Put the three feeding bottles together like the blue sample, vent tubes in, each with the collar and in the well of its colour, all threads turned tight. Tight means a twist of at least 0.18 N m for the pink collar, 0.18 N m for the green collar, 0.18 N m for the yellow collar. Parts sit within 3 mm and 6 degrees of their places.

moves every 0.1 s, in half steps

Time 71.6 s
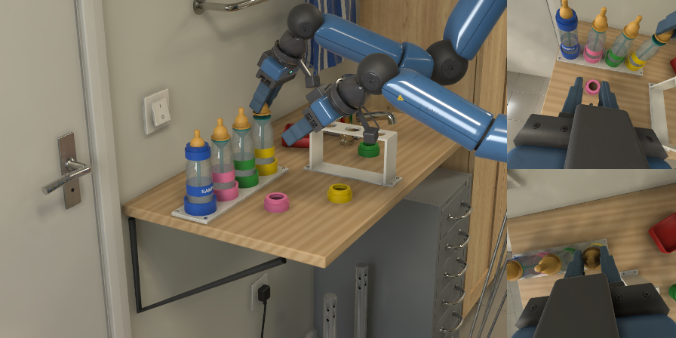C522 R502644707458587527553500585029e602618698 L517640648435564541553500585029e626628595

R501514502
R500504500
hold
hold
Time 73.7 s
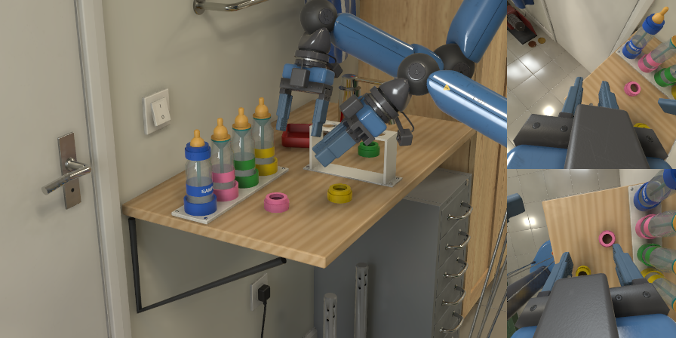C522 R522642654482593467411499546068e604618692 L529640619424564495493500600029e641625586

R516506466500474497500
R505502491499492498500
hold
R500500503
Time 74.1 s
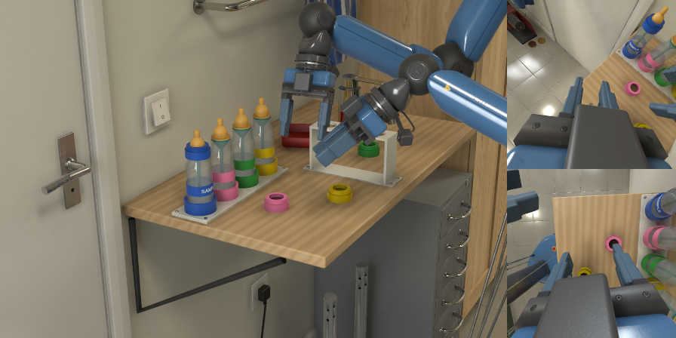C522 R523642652485593465408500540068e604618691 L529640619424564495493500600029e642625586

hold
hold
B500502498
B501508492
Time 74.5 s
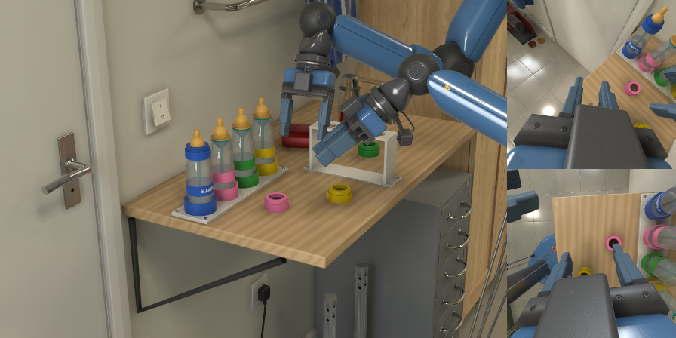C522 R523642652485593465408500540068e604618691 L529640619424564495494500600029e641625586

B502516483
B503525474
B503532466
B504539459
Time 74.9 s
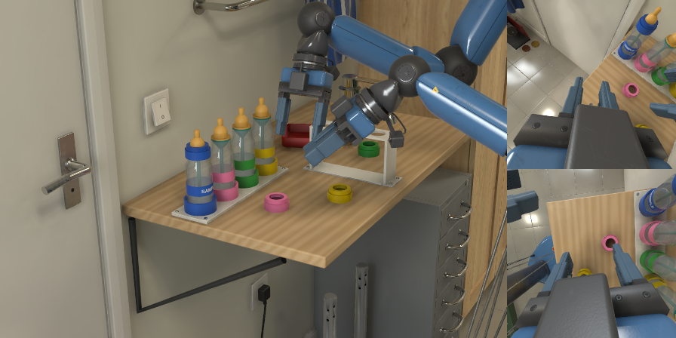C522 R520642653482593467412500548068e604618685 L523640619423564502503500600029e634625577

B506545453
R500500497 B507550447
B507553443
B508555441
